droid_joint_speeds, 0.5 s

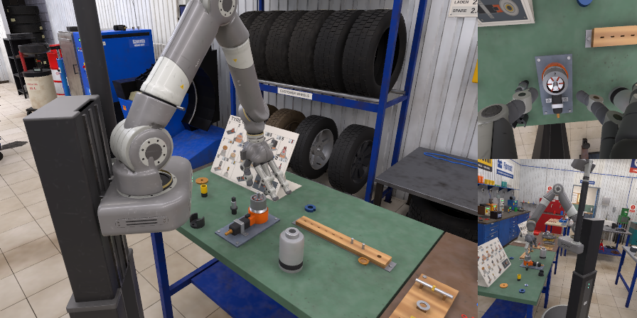R joints -34 31 12 123 -27 31 112, 386 308 159, 4 -2 -100, 53 -85 4, 69, tips 0 -47 176, 30 125 157, 0 45 178, -30 125 157. Torso joints 919. Base. Camera 229 -784 752, 8 91 -40, 100 -9 -2

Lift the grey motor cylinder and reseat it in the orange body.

[-0.01, 0.05, -0.05, -0.06, 0.22, 0.03, 0.49, 0.54, 0.000, 0.000, 0.000, 0.000, 0.000, 0.000, 0.000, 0.000, 0.000, 0.000, 0.000, 0.000, 0.000, 0.000, 0.000, 0.000]
